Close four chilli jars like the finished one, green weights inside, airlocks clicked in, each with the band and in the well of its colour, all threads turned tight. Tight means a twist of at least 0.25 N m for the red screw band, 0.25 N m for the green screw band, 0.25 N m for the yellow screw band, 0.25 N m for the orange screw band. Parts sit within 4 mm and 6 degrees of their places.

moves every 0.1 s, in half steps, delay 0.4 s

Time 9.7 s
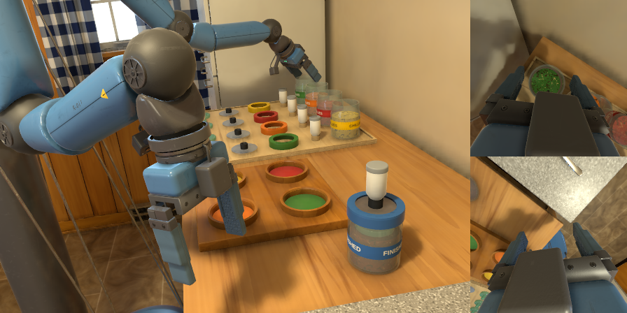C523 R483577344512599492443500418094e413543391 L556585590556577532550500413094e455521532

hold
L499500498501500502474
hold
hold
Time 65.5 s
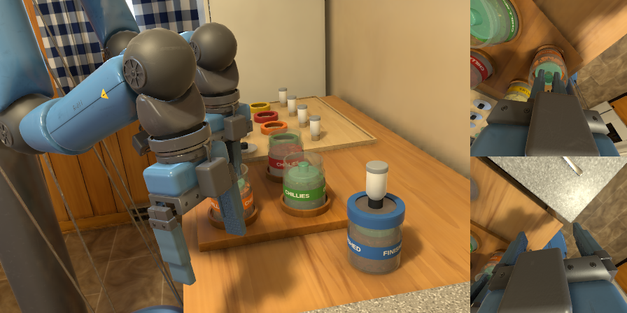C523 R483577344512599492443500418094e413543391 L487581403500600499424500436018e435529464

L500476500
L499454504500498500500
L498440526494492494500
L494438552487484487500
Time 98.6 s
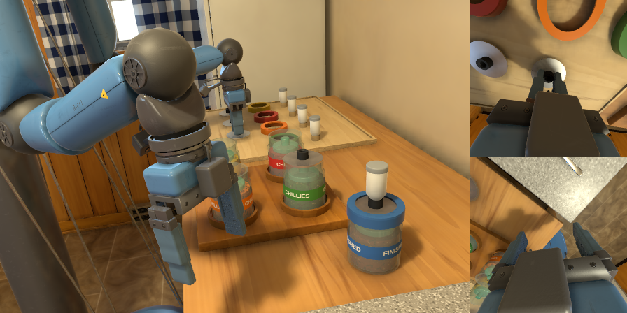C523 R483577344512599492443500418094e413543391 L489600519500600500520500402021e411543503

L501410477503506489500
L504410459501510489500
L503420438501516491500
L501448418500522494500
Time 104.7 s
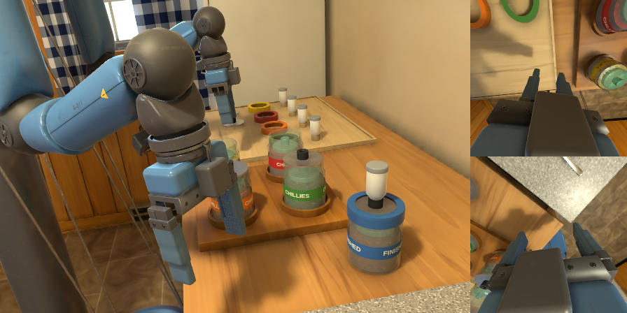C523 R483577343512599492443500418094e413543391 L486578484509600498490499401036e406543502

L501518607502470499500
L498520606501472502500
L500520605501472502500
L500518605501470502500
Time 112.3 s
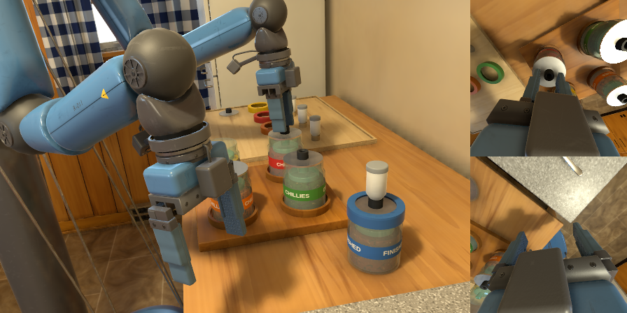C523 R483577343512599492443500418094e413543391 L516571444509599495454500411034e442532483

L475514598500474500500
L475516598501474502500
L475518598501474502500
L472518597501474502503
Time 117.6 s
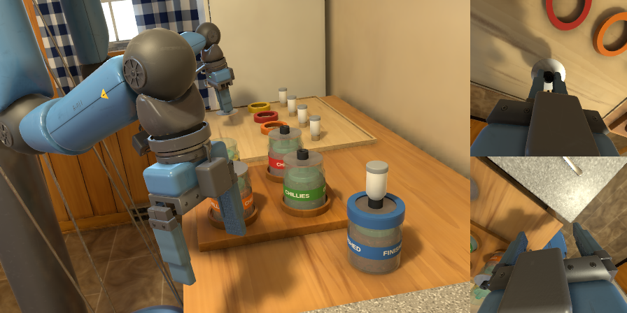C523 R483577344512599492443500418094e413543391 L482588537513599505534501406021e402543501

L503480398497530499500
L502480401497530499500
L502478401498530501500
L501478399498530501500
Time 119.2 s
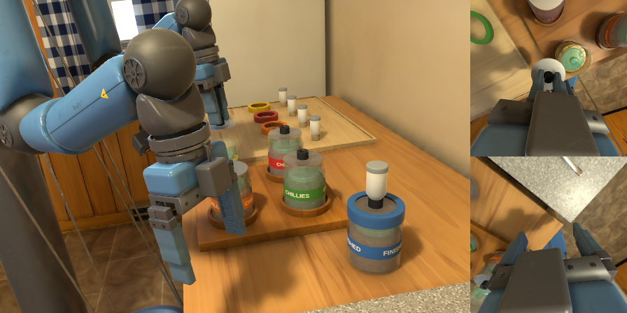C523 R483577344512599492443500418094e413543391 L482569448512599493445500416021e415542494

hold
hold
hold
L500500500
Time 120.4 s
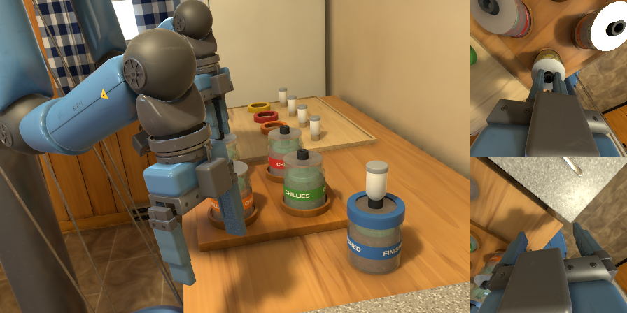C523 R483577343512599492443500418094e413543391 L482574437511599491436500423021e417541491

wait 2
L498502501501500502512
L498500501
L500500500
hold
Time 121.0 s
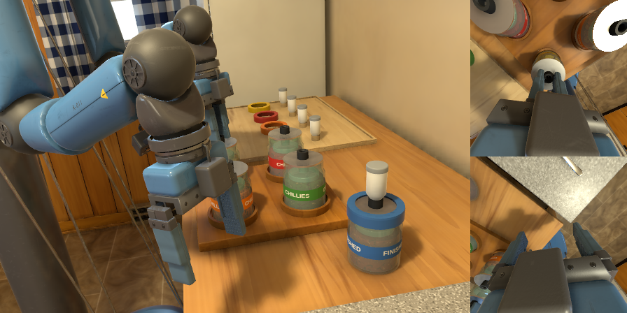C523 R483577344512599492443500418094e413543391 L482574437511599491436500423021e417541491

hold
hold
L501496502
L504480507500496500500
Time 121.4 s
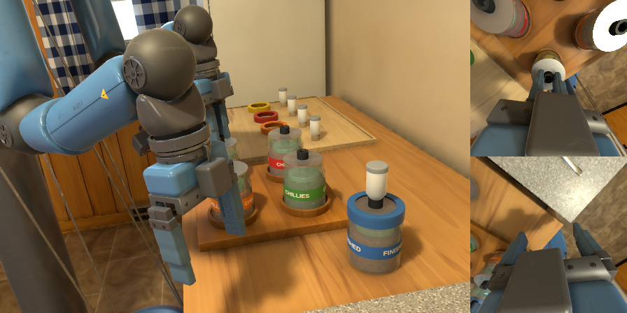C523 R483577343512599492443500418094e413543391 L482574437511599491436500423033e417541491

L512464517500486500509
L529470543499464504500
L545488568498444507510
L555512579498434507500
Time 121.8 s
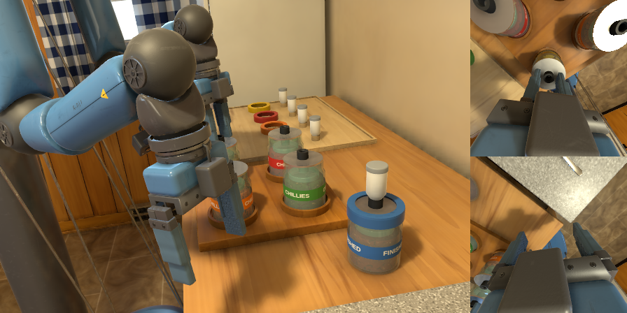C523 R483577343512599492443500418094e413543391 L482573438511599491437500422033e418541491

L555532581501432508511
L552540578501434508500
L552540578500434506511
L552540578501434504500
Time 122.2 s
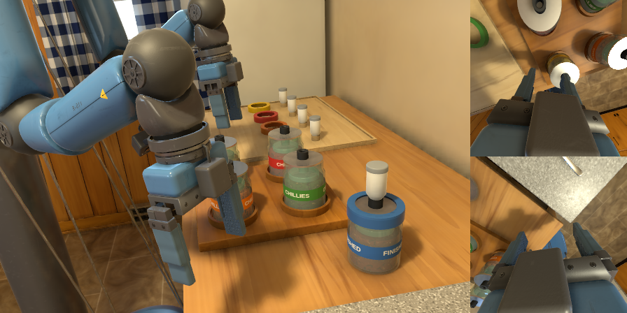C523 R483577343512599492443500418094e413543391 L491570451509599493471496404052e421541492

L552540578501436504511
L552540576500436506500
L552540576500434506508
L552540576501436504500
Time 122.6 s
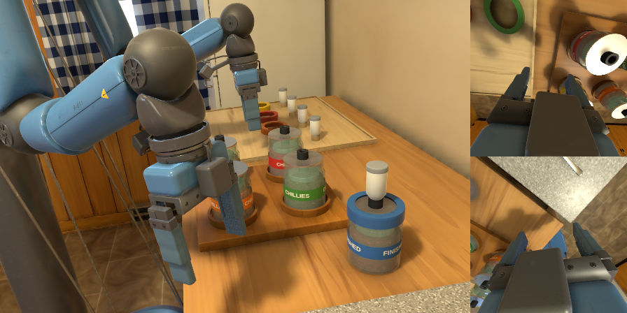C523 R483577343512599492443500418094e413543391 L503579468506600497522496403074e426540495

L548536571501442504500
L535528552501456504500
L521522533501470502500
L509512516
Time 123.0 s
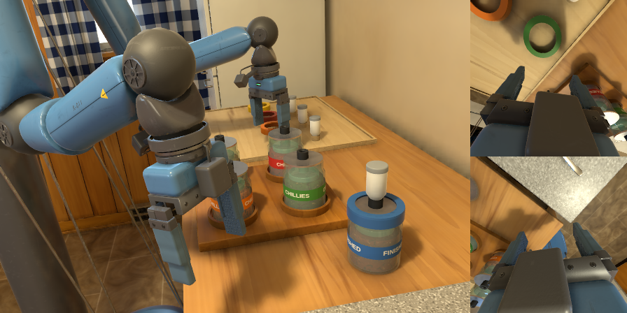C523 R483577344512599492443500418094e413543391 L516589487501600499571499429093e435537498

hold
hold
L499500498
L500500500500500500500
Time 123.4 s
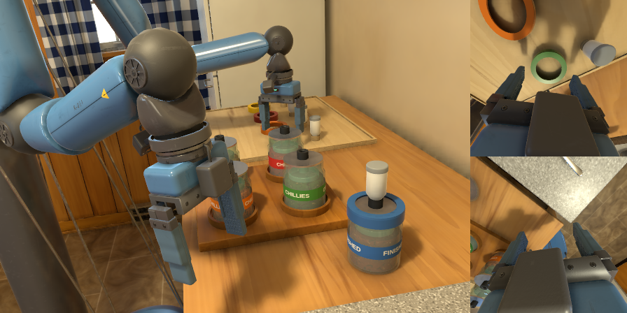C523 R483577344512599492443500418094e413543391 L520594494500600499583500444093e441535500

L500510500
L502528499502498499500
L499538498
L499536498
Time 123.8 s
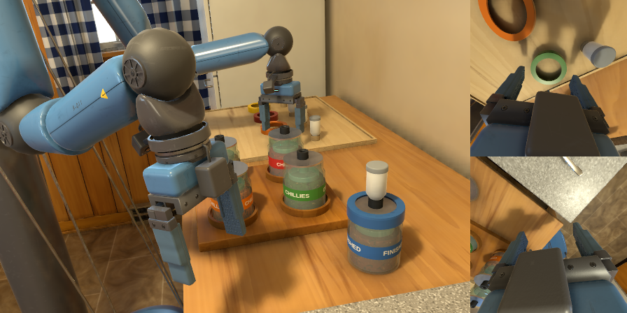C523 R483577343512599492443500418094e413543391 L520594494500600499583500444093e441535500

L500526500500500500479
L500512500
hold
hold
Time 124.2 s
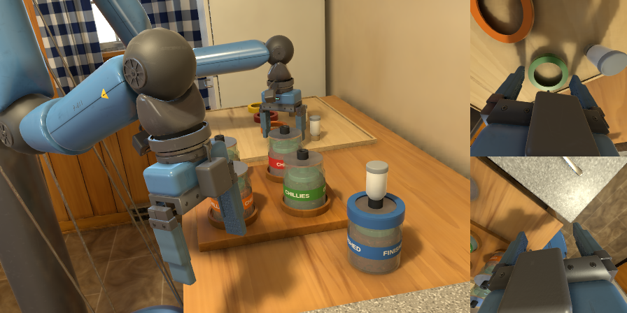C523 R483577343512599492443500418094e413543391 L520601493500600500583500444093e441535499

hold
hold
L499486498
L501464496
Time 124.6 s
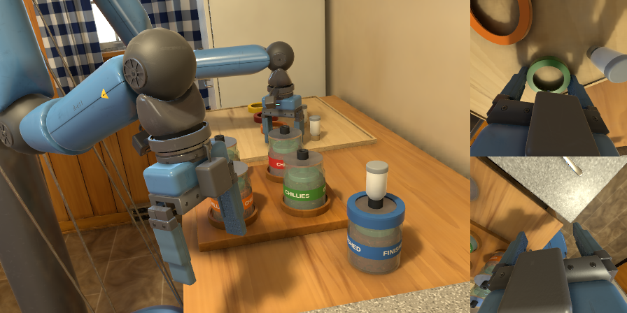C523 R483577344512599492443500418094e413543391 L520602493500600500583500444082e441535499

L499438492500498500500
L500416485500494500500
L499404477500492500500
L500404466500488500500
L500418448500482500500
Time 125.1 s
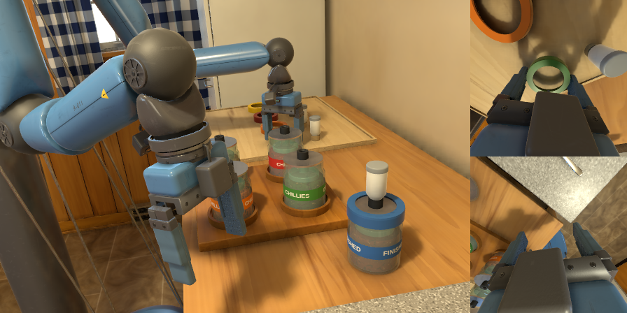C523 R483577344512599492443500418094e413543391 L521597493500600500583500445082e441535499

L501440424501476502500
L502460407499470503500
L504476400498468501500
L501484399500466500500
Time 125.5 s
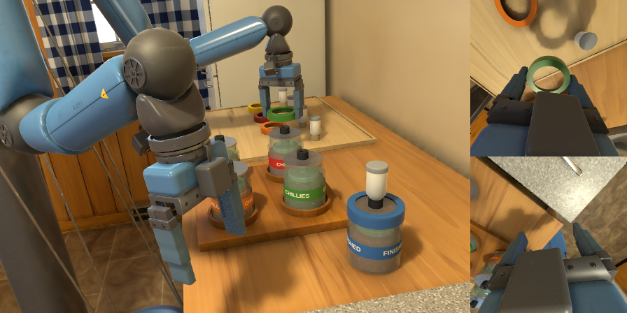C523 R483577344512599492443500418094e413543391 L520576486501600500588499452082e443534496

L501486397500466500500
L501486397497466499500
L501486397497466499500
L501486397500466500500
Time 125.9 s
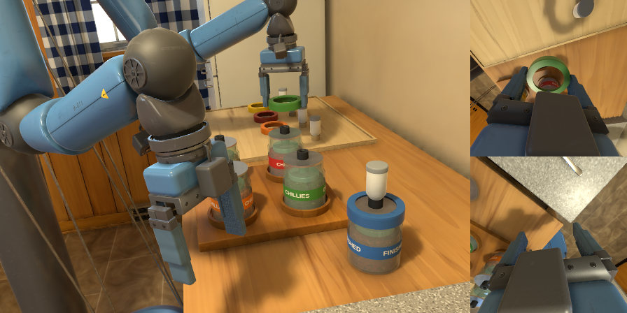C523 R483577343512599492443500418094e413543391 L521569466500600501596500473082e448530487

L501484397500466500500
L503486398497466499500
L501490399497466499500
L500504403500466500500
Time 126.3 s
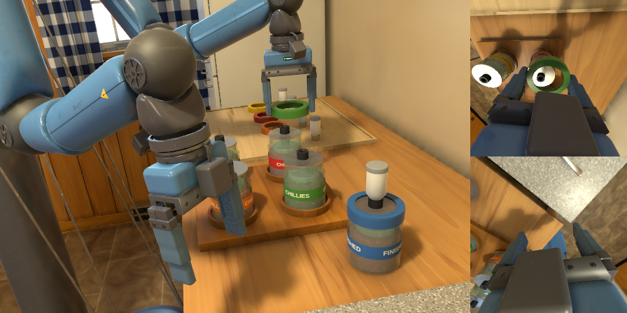C523 R483577344512599492443500418094e413543391 L521566442500600500600500499082e452524476

L502526413500470500500
L502540434497478499500
L501544464497488499500
L500532487
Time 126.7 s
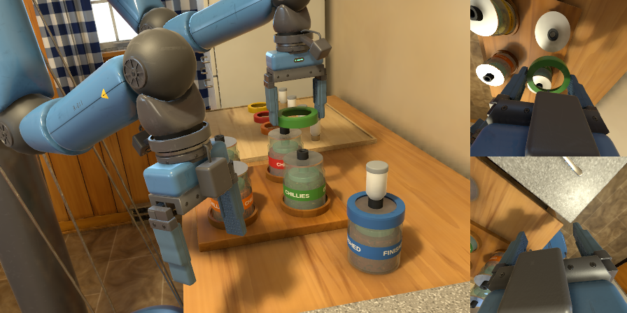C523 R483577343512599492443500418094e413543391 L521563420500600500597500526082e457515463

L499514498
hold
hold
hold
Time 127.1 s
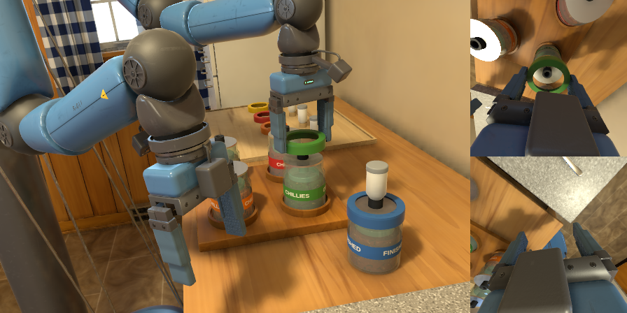C523 R483577343512599492443500418094e413543391 L521572407500600500592500539082e459509457

L498506501
L498514501500498500500
L498516501
L498514501
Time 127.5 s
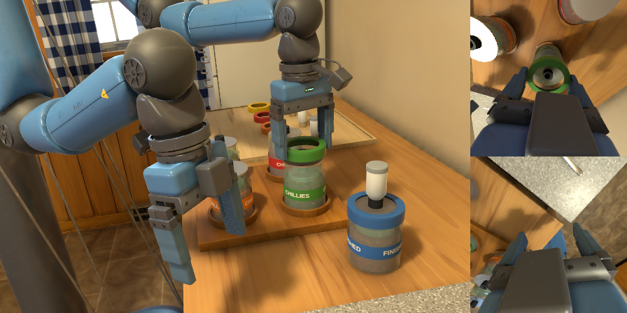C523 R483577344512599492443500418094e413543391 L521573407500600500592500539082e459509457

L500514500
L500512500
L500506500
hold
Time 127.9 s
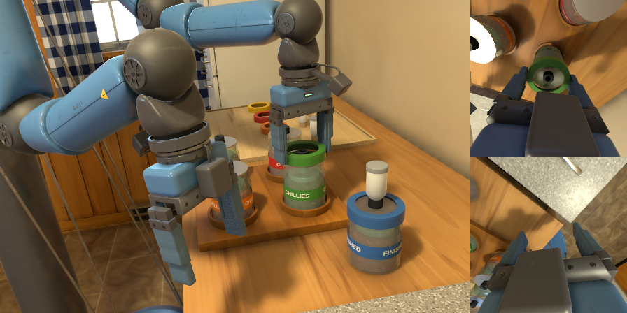C523 R483577343512599492443500418094e413543391 L521576407500600500592500540082e459509457

hold
L500504500502528499500
L500504500502558499500
L498504501500582500500
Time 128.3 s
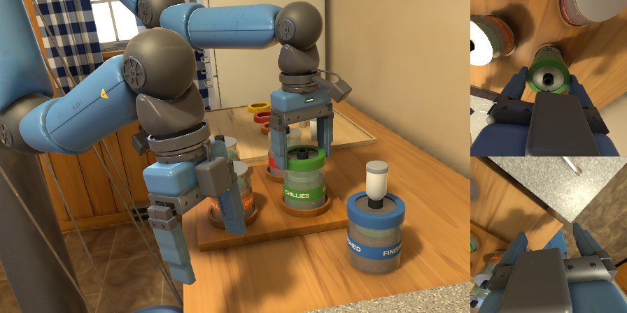C523 R483577344512599492443500418094e413543391 L521577407500600500592500540081e460508457

L498504501500598500500
L498504501500606500500
L498504501500606500500
L498504501500606500500
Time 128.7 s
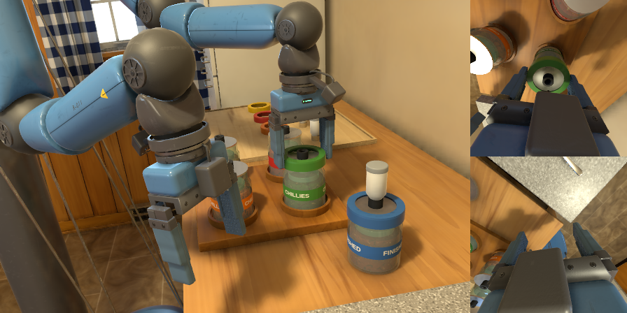C523 R483577344512599492443500418094e413543391 L521577407500600500599500511081e460508457

L498504501500606500500
L499504503500606500500
L499504503500606500500
L499504503500606500500
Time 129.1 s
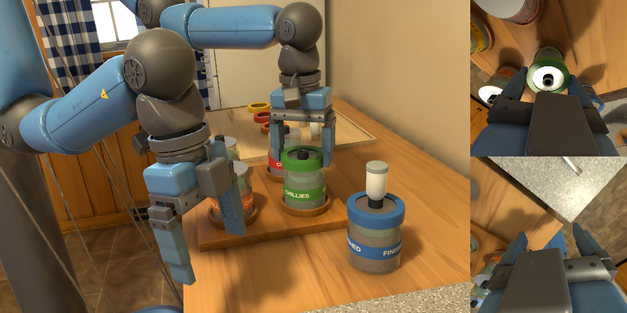C523 R483577344512599492443500418094e413543391 L521577407500600500571500430081e459508457

L499504503500606500500
L499504503500606500500
L499504503500606500500
L499504503500608500500
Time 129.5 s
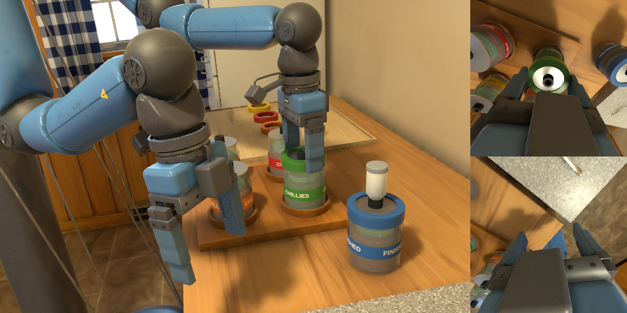C523 R483577343512599492443500418094e413543391 L521578407500600500508500400081e459509457

L499504503500608500500
L499504503500606500500
L501504502501606502500
L501504502500606500500
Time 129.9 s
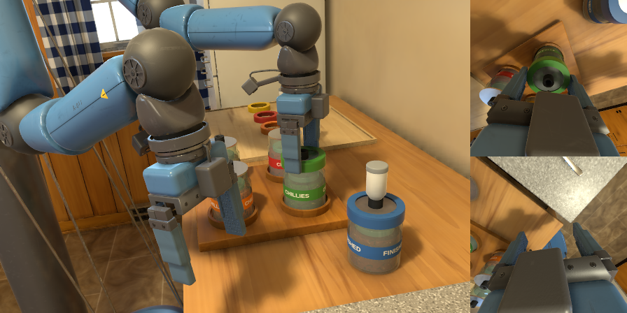C523 R483577343512599492443500418094e413543391 L521578408500600500426500433081e459509457

L501504502500606500500
L501504502502606499500
L501504502500606500500
L501504502500606500500
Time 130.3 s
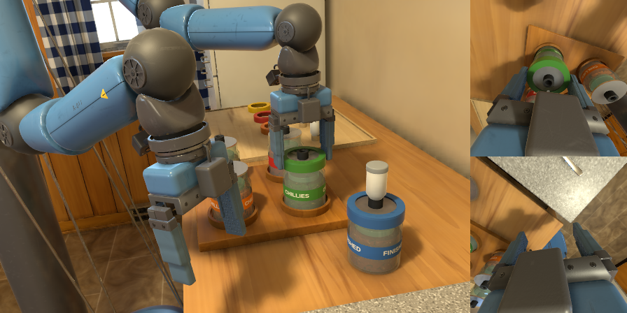C523 R483577343512599492443500418094e413543391 L521578408500600500400500507081e459509457

L501504502502606499500
L500504500502606499500
L500504500500606500500
L500504500500606500500
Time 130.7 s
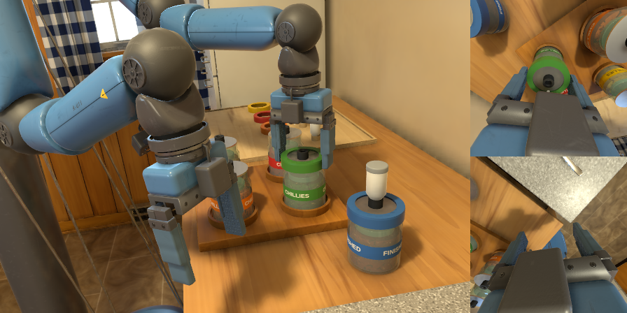C523 R483577343512599492443500418094e413543391 L521578407500600500436500577081e459508457

L500504500502598499513
L500504500502560499500
L501504502500520500500
L501504502500504500500
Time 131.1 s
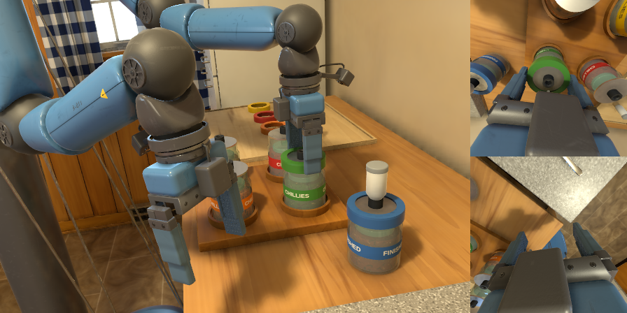C523 R483577344512599492443500418094e413543391 L521578407500600500502500600081e460508457

hold
hold
L500498500500492500500
L498498501500458500500
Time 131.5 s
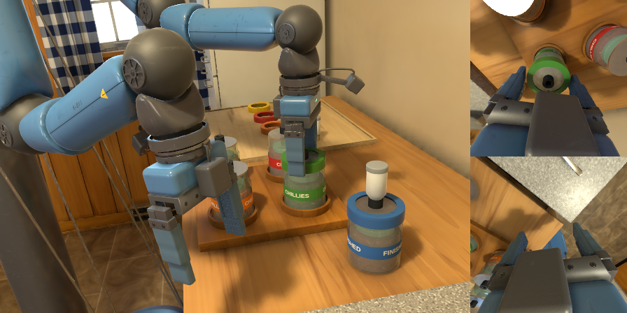C523 R483577343512599492443500418094e413543391 L521579408500600500538500593094e460508457

L498500501500422500500
L498502501500408500500
L500500500500404500500
L500500500500404500500
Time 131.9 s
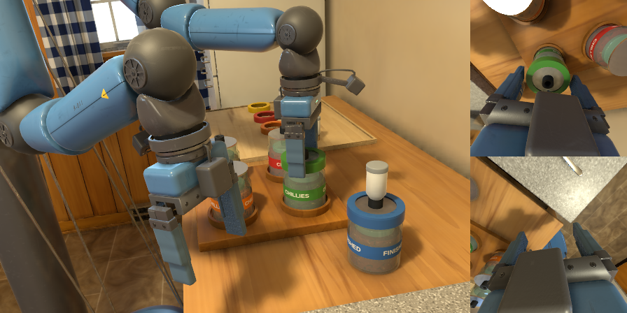C523 R483577343512599492443500418094e413543391 L521579407500600500532500595094e460508457

L498500501500404500500
L498500501500404500500
L500500500500404500500
L500500500500404500500
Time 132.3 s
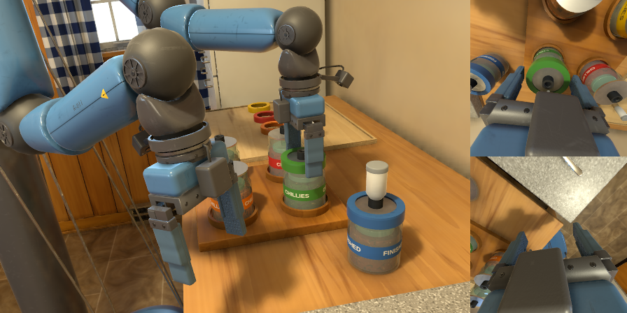C523 R483577343512599492443500418094e413543391 L521579407500600500462500593094e460508457

L500498500500404500500
L500500500500404500500
L498500501500404500500
L498500501500404500500
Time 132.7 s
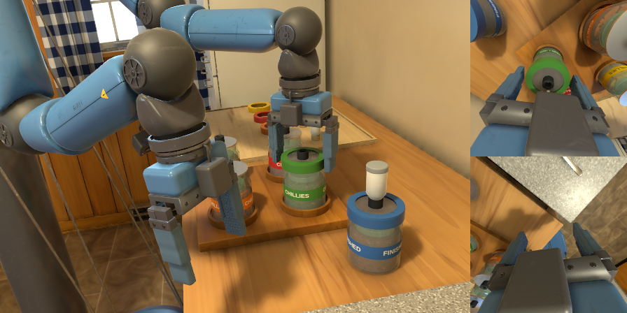C523 R483577343512599492443500418094e413543391 L521579408500600500410500543094e460508457

L500500500500404500500
L500500500500404500500
L500500500500404500500
L500500500500404500500
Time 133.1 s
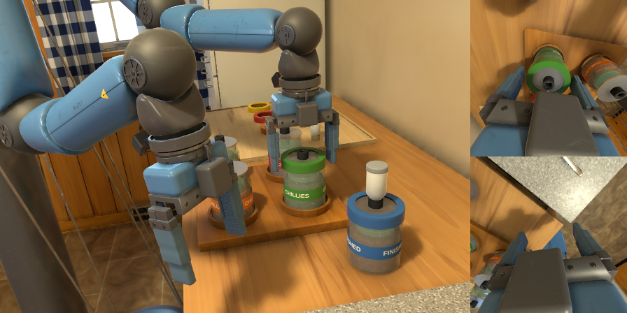C523 R483577343512599492443500418094e413543391 L521579408500600500405500470094e459509457

L500500500500412500478
L500500500500446500500
L500498500500482500500
hold
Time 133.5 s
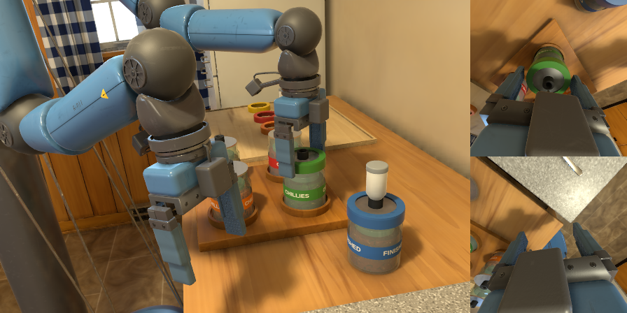C523 R483577343512599492443500418094e413543391 L521579407500600500450500414094e460508457

hold
hold
hold
hold
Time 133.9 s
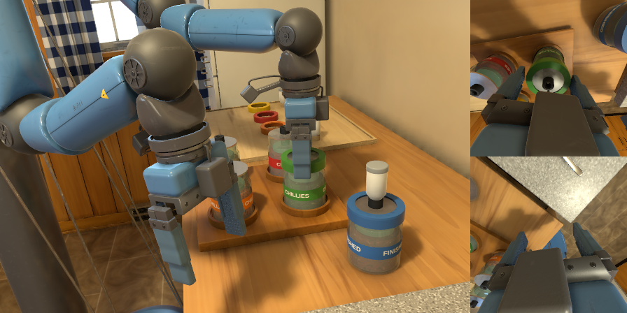C523 R483577343512599492443500418094e413543391 L521579407500600500481500402081e460508457

L499502503500518500500
L499508503500552500500
L497514503500574500500
L497518503500580500500
L497520505501582502500
L497522505501582502500
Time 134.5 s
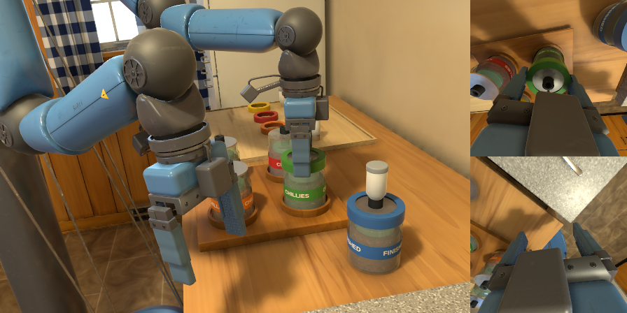C523 R483577343512599492443500418094e413543391 L521579407500600500470500405081e460508457

L497524505501582502500
L497524505503582501500
L497524505503580501500
L497522505503580501500
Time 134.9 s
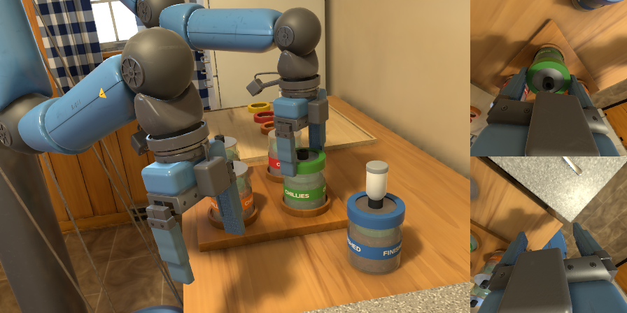C523 R483577344512599492443500418094e413543391 L521579407501600500421500439081e460508457

L497522505503582501500
L497522505503582501500
L497524505503582501500
L497524505501582502500
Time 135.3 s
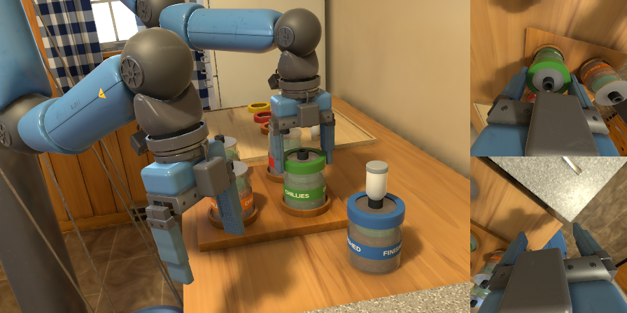C523 R483577344512599492443500418094e413543391 L521580407501600500400501496081e460507457

L497522505501578502500
L497522505500564500500
L497524505500550500500
L497524505503544501500
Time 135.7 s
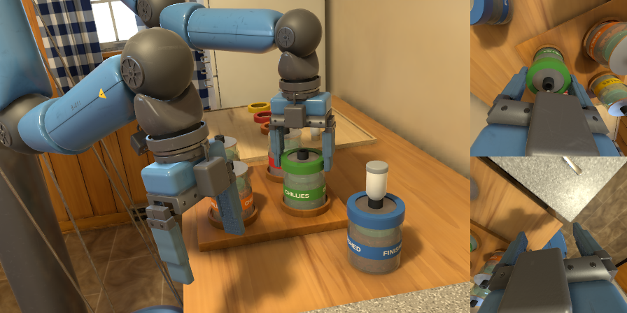C523 R483577344512599492443500418094e413543391 L521580407500600500417500556081e460507457

L497522505503542501500
L497520505501542502500
L497522505501544502500
L497522505503544501500
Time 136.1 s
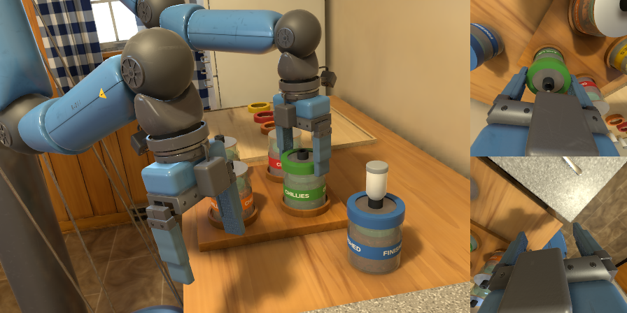C523 R483577344512599492443500418094e413543391 L521580407501600499450501586081e460507457

L497522505503542501500
L496522506501526502500
L496522506
hold
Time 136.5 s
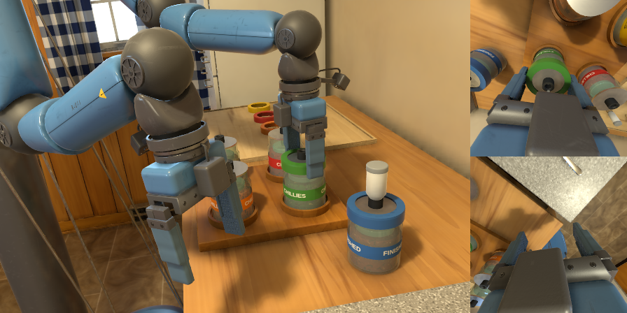C523 R483577344512599492443500418094e413543391 L521581407501600500479501598081e460507457

hold
L497510505
L497502503503504501514
L499500503503502501500
